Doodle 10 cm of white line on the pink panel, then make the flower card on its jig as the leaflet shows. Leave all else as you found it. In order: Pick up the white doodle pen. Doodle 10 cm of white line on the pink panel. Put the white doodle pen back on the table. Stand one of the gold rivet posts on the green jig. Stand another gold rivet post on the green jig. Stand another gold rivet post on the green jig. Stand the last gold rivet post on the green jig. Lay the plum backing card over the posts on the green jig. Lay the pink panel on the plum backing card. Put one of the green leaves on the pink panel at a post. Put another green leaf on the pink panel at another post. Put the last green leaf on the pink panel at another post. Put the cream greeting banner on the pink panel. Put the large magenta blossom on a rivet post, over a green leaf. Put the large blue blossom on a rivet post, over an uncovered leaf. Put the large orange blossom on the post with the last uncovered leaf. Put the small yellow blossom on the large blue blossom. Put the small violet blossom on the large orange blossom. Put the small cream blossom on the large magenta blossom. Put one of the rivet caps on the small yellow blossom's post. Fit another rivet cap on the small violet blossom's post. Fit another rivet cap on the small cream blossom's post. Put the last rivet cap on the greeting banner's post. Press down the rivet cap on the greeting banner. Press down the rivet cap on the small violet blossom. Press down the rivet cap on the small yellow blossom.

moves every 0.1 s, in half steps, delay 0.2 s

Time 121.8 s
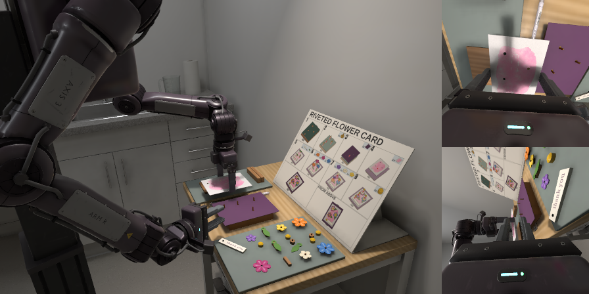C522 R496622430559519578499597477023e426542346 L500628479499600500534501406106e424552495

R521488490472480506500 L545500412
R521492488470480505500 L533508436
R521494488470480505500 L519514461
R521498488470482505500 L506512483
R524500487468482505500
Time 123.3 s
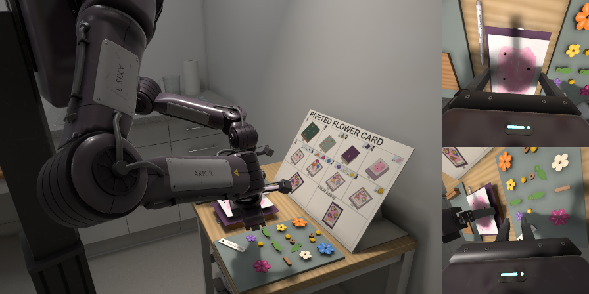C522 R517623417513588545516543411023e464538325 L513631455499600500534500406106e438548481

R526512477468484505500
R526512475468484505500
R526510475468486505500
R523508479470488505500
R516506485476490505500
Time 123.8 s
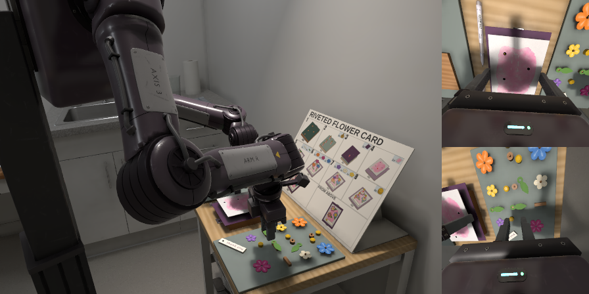C522 R525627410504599516528514405023e481544334 L513631455499600500534500406106e438548481

R510502490483492502500
R503500495
hold
hold
hold
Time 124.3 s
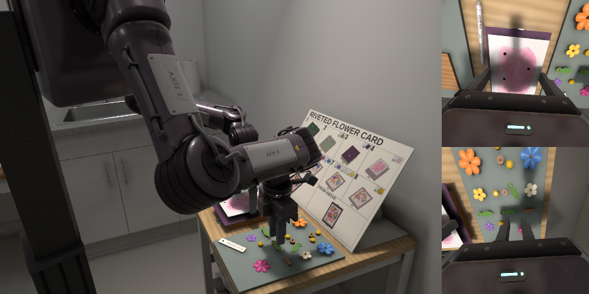C522 R530628407500600500534500406023e490547343 L513631455499600500534500406106e438548481

hold
hold
R498498502
R495498503
hold
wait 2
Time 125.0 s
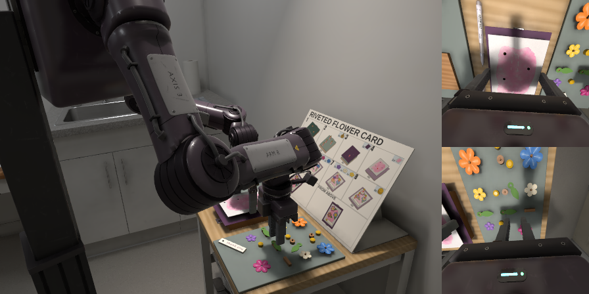C522 R529628407500600501534500406023e490547343 L513631455499600500534500406106e438548481

R498498500 L496498501
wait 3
L496504501
L494508501500500498500
L496510501
L496510501
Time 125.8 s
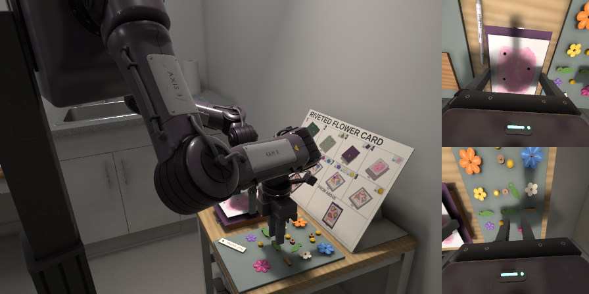C522 R529628407500600501534500406023e490547343 L512632455500600500534500406106e438548481

L498510500
L498510500
hold
hold
hold
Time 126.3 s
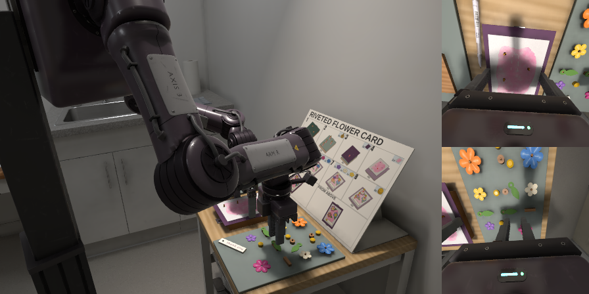C522 R529628407500600501534500406023e490547343 L512635455500600500534500406106e438548481

hold
hold
hold
L498498502500500500510
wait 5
R504500501500494500497 L496480499
R510504502498488500500 L493460505
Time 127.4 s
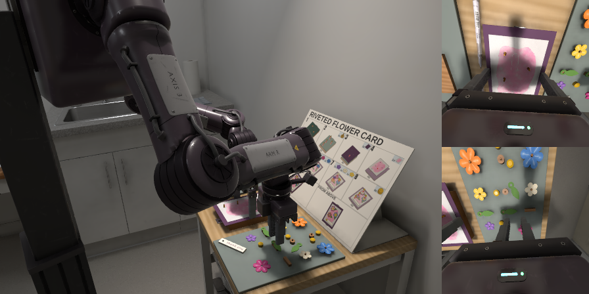C522 R529628407500600501534500406023e490547343 L512635455500600500534500406110e438548481

R517506506498480500500 L480458532
R523510507500474500500 L468466560e472510533
R527510508500470500500 L458478583
R527512508500468500500 L454488592
R527510506500470498500 L452494594
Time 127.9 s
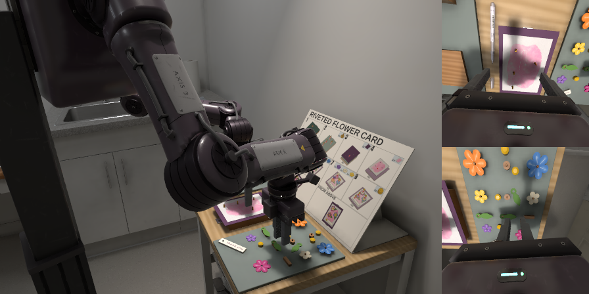C522 R533630408500600500547500412020e494547345 L509627462501600500534500406110e433550485

R525510506500474498500 L452494594
R518508504500480500500 L452494592
R510504502500486500500 L452494592
R504500501 L455492590
L458492583
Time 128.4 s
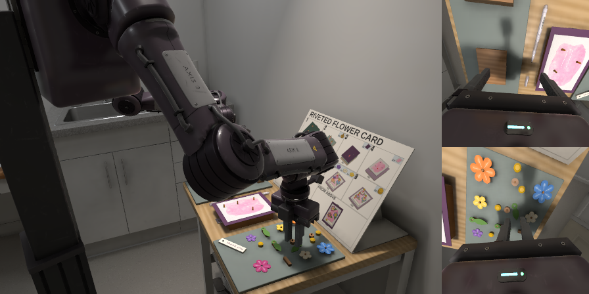C522 R541634410500600500569500427020e500545349 L497624488500600500534500406110e421552497

L467494564
L476498544
L487498520
R498498500
L498498500
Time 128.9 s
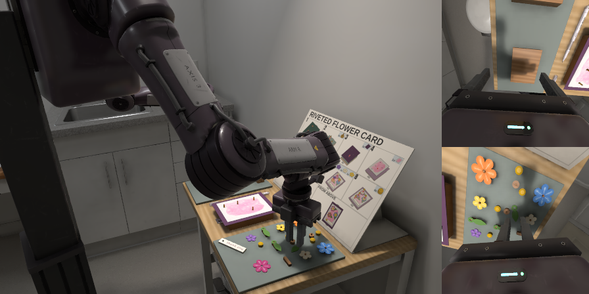C522 R542634410500600500571500429020e500545349 L487623508500600500534500406110e412550506

hold
hold
hold
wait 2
R496512499500498500500
R496526499
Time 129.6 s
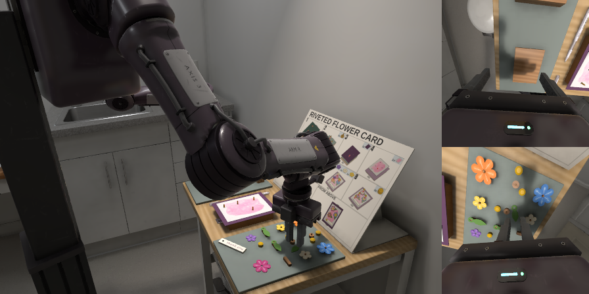C522 R542634410500600500571500429020e500545349 L487623508500600500534500406110e412550506

R496526499
R498518502
R498508500
hold
hold
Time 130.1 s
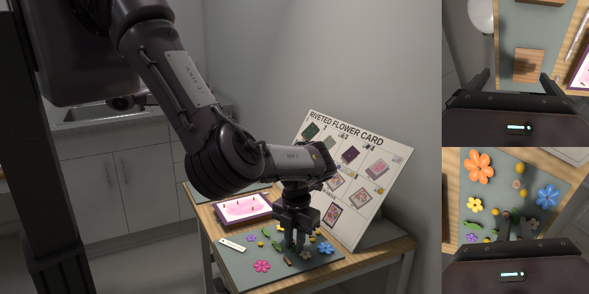C522 R541640410500600500571500430020e500546350 L487623508500600500534500406110e412550506

R498498500500500500492
hold
hold
hold
hold
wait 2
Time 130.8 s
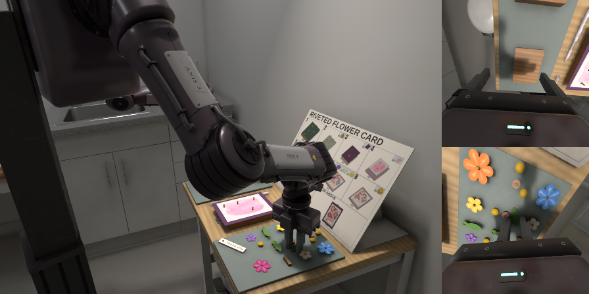C522 R541640410500600500571500430015e500546350 L487623508500600500534500406110e412550506

R496498499500500500496
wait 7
R498480502
R492460506
R472460531500504500500
R452470557500506500500
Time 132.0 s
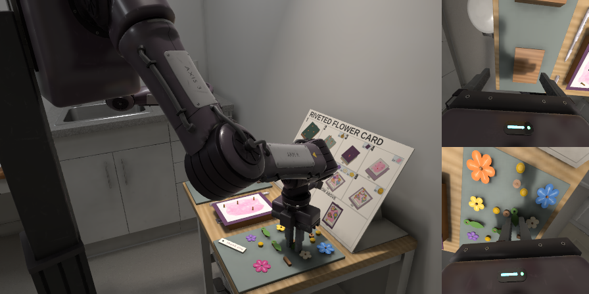C522 R541637410500600500571500430015e500546349 L487623508500600500534500406110e412550506

R440478572500508500500
R437484580500508500500
R436486582500508500500
R435488577500508500500
R437488576500508500500
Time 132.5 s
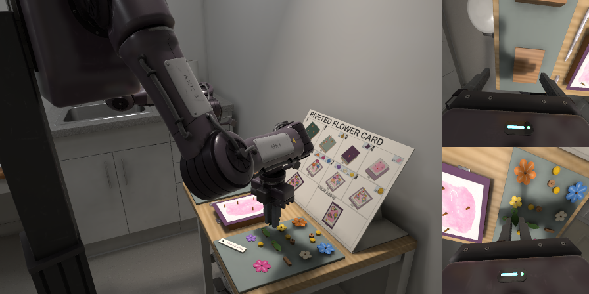C522 R528630428500600500567500425015e497551357 L487623508500600500534500406110e412550506

R443492569500508500500
R460504550500506500500
R475514529
R489510512
hold
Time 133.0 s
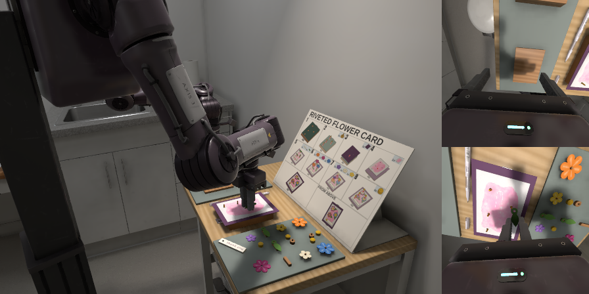C522 R514629446500600500561500421015e492557372 L487623509500600500534500406110e412550506

hold
hold
hold
hold
hold
hold
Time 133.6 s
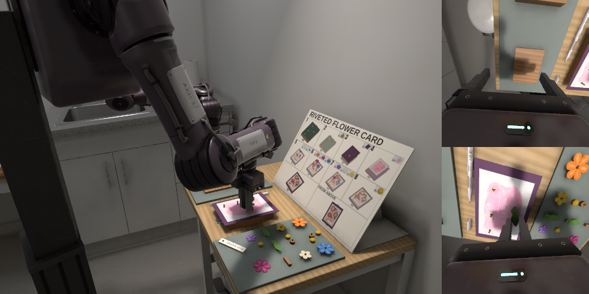C522 R513630447500600500562500421015e491557373 L487623508500600500534500406110e412550506

hold
R500508498500504500500
R502516498
R500518498500502498500
R498514500
R498508498
hold
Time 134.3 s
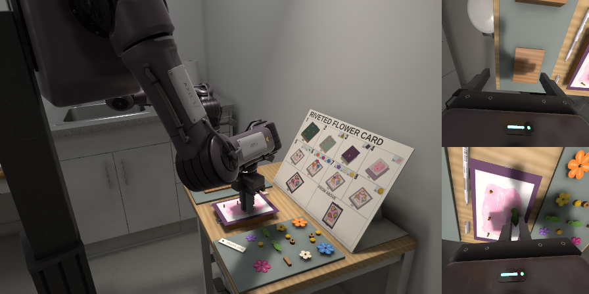C522 R514633447500600500560500420015e492557372 L487623509500600500534500406110e412550506

hold
hold
R498498500500500500510
R498498500500500500508
hold
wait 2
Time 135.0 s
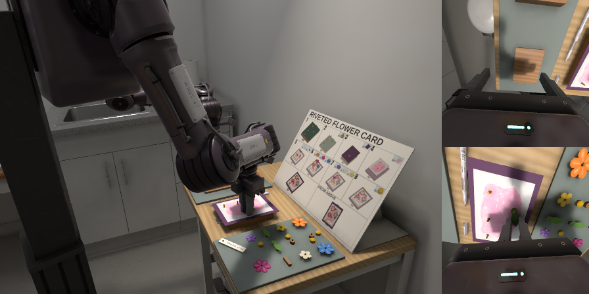C522 R514634446501600500560500420015e492556372 L487623508500600500534500406110e412550506

hold
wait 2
R498480498
R499464496500496500500
R506468485500484500500
R510480474500472500500
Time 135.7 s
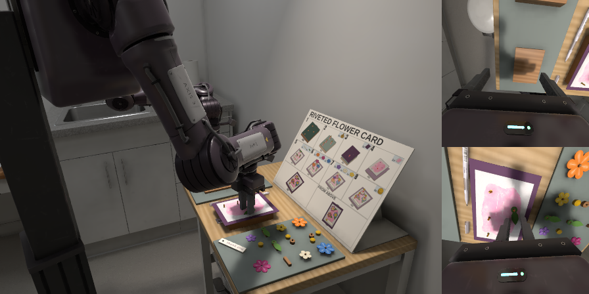C522 R514632446501600500560500420023e492557372 L487623508500600500534500406110e412550506

R514490466500466500500
R514498464498466502500
R516502465498466502500
R516502467500464500500
R514500466500464500500
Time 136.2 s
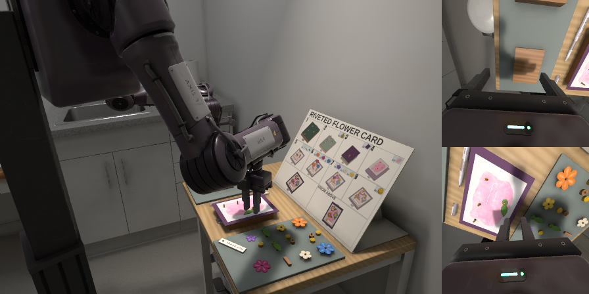C522 R517628439500600500580500440023e495555367 L487623508500600500534500406110e412550506

R514500466500466500500
R516500467500466500500
R514502466500466500500
R514502466500466500500
R514500466500464500500
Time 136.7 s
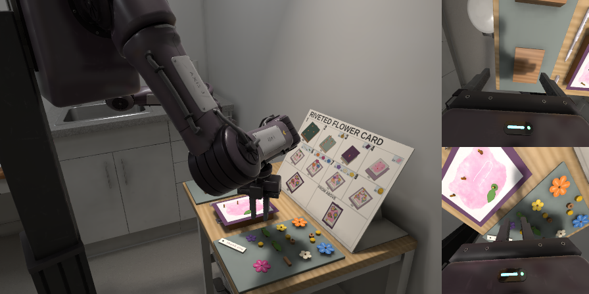C522 R522629429500600500596500471023e500550359 L487623508500600500534500406110e412550506

R514500466500464500500
R514502466500466500500
R516502467500466500500
R516500467500466500500
R513502468500466498500
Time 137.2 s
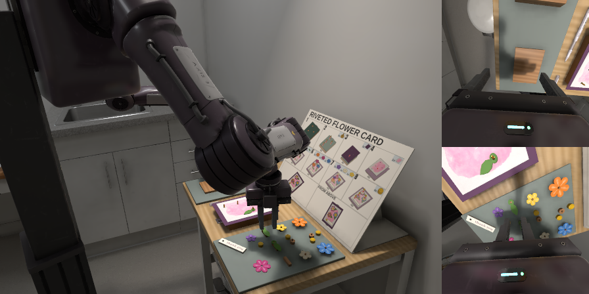C522 R526629420500600500600500504023e503544351 L487623508500600500534500406110e412550506

R511506470500470498500
R509512478500478500500
R505516487500486500500
R501510494500494500500
R498502498
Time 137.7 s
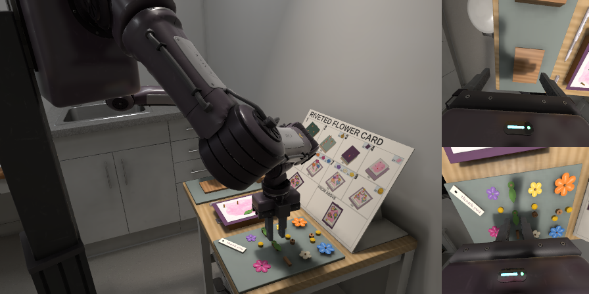C522 R530632412500600500595500531023e506539345 L487623508500600500534500406110e412550506

hold
hold
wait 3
R496510501
R496522501
R498522500
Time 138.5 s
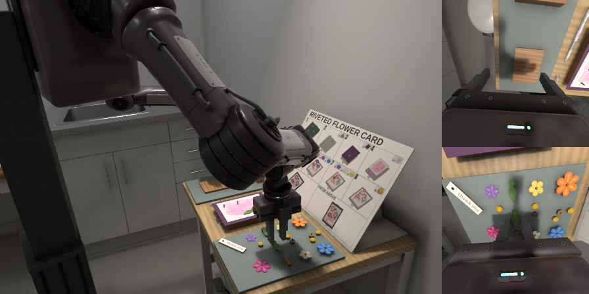C522 R530633412500600500595500533023e506539344 L487623508500600500534500406110e412550506

R498514500
R498508502
hold
hold
R498498500500500500489
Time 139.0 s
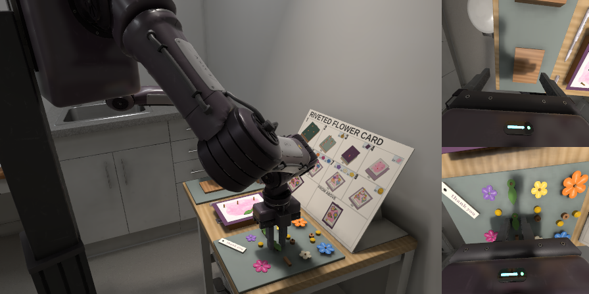C522 R530638412500600500595500533023e505540346 L487623508500600500534500406110e412550506

hold
hold
hold
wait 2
R498476502500498500496
R495456511
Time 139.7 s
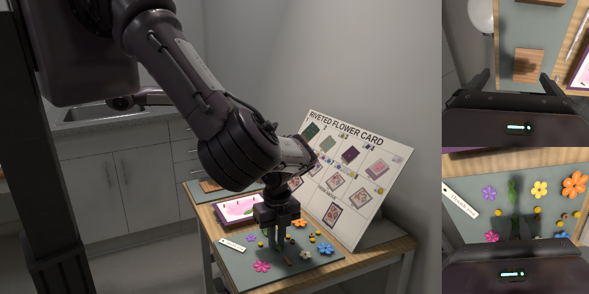C522 R530638412500600500595500533015e505540346 L487623508500600500534500406110e412550506

R490462545500492500500
R484476580500484500500
R481484600498480500500
R480490606498478500500
R479492608500478500500
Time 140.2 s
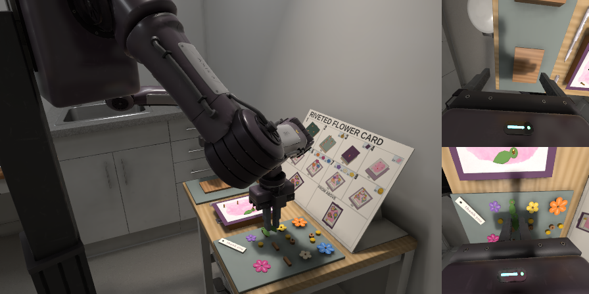C522 R528630425500600500591500541015e507542352 L487623508500600501534500406110e412550506

R480490606502478500500
R479490600500478500500
R481494592500480498500
R486506569500486498500
R491516539500492500500
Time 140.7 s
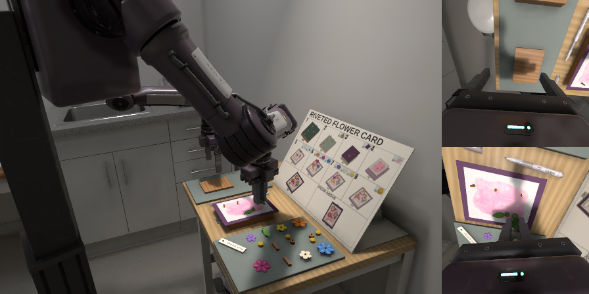C522 R523628454500600500580500559015e509547379 L487623508500600500534500406110e412550506

R496510516
hold
hold
R498500498
hold
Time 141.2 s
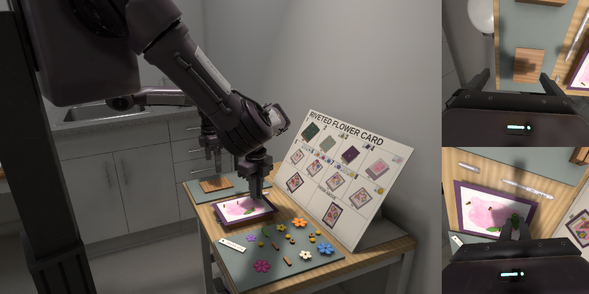C522 R522631462500600500577500564015e509547389 L487623508500600500534500406110e412550506

hold
hold
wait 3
R498498498
R499498496
hold
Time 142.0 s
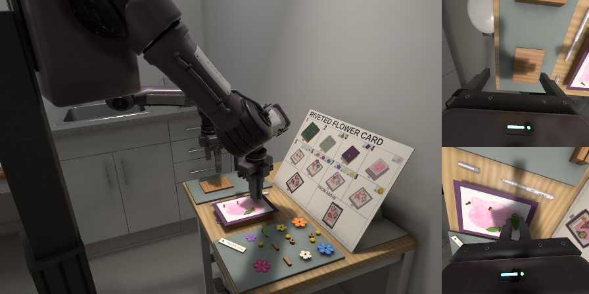C522 R522631462500600500577500564015e509547389 L487623509500600500534500406110e412550506

hold
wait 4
R498508500
R498516500502500498500
R500516498
R498514498
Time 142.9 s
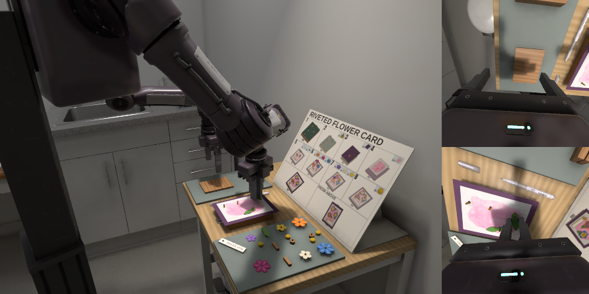C522 R522632462500600499577500564015e509547389 L487623509500600500534500406110e412550506

R498508500
R498502500
hold
hold
R498500498500500500510
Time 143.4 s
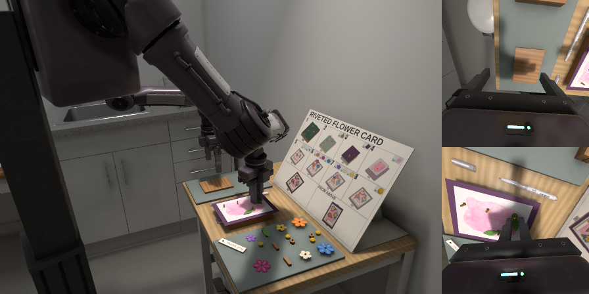C522 R522635462500600500577499564015e509547388 L487623508500600500534500406110e412550506

R498500498500500500508
hold
hold
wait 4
R498480498500502500500
R498464489500504500500
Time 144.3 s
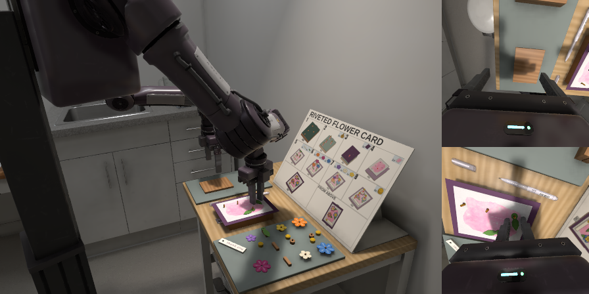C522 R522635462500600500577499564023e509547388 L487623509500600500534500406110e412550506

R502468457500512500500
R503482423500520500500
R508494403500526500500
R509502397500528500500
R508506401500528500500
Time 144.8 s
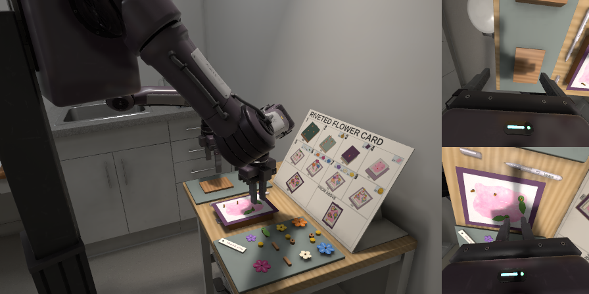C522 R523629450501600500584499554023e509548379 L487623509500600500534500406110e412550506

R506508411500524500500
R505516435500516500500
R502520464500510500500
R499514485
hold
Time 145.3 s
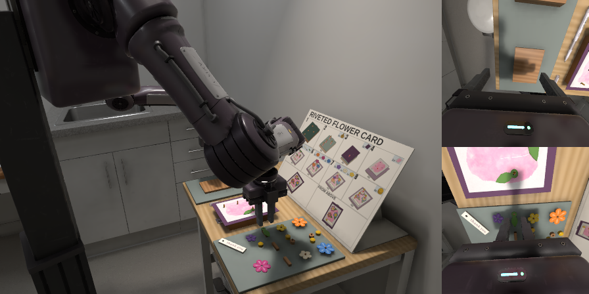C522 R525632428501600500594499535023e506545357 L487623508500600500534500406110e412550506

hold
R496498499500500500500
hold
hold
hold
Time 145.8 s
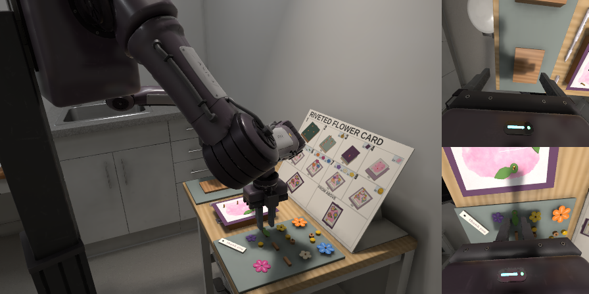C522 R525633427500600500594499534023e506545355 L487623508500600500534500406110e412550506

hold
hold
hold
R498498502
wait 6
R498510500
R498522500
R498522500
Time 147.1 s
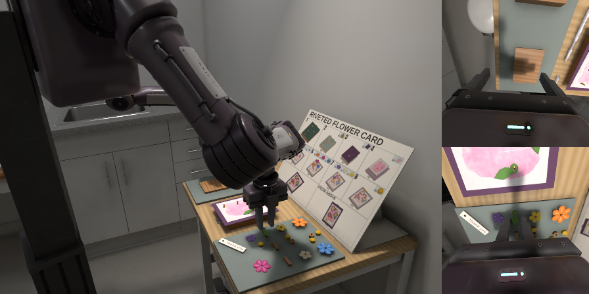C522 R525633427500600500594499534023e506545355 L487623508500600500534500406110e412550506

R498516500
R498508500500502500500
hold
hold
R498498500500500500489
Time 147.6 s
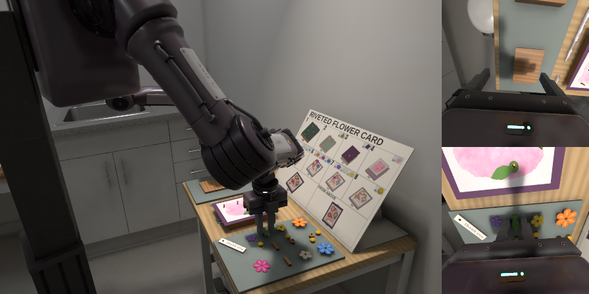C522 R525638427500600500594500533023e505546356 L487623508500600500534500406110e412550506

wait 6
R498498500500500500496
hold
hold
R498480500
R494462507
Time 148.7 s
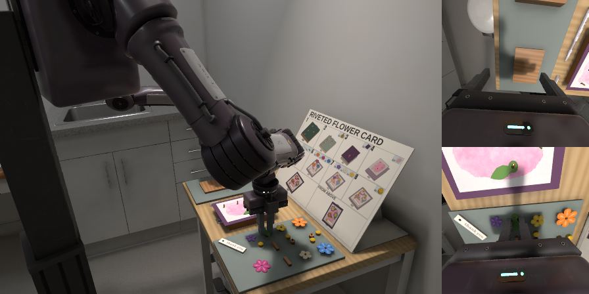C522 R525638427500600500594500533015e505546356 L487623508500600500534500406110e412550506

R478462532500504500500
R461470561500506500500
R451478579498508500500
R445486586498510500500
R448492584500510500500
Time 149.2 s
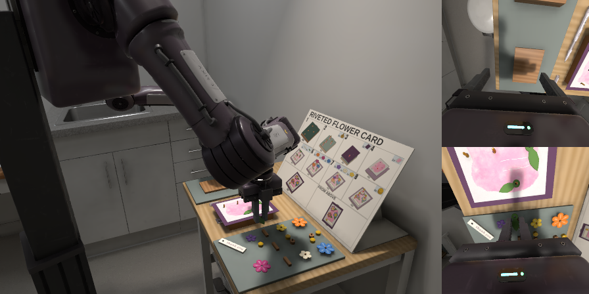C522 R521631434500600501595500531015e505547361 L487623508500600500534500406110e412550506

R452494575500510500500
R466504552
R479514528502504500500
R491510510
R498502502
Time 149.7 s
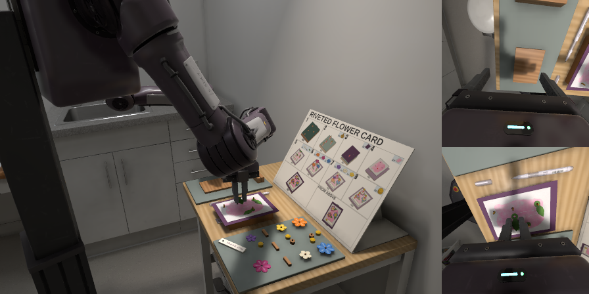C522 R509629455500600499597500523015e501553380 L487623509500600500534500406110e412550506

hold
hold
hold
hold
hold
hold
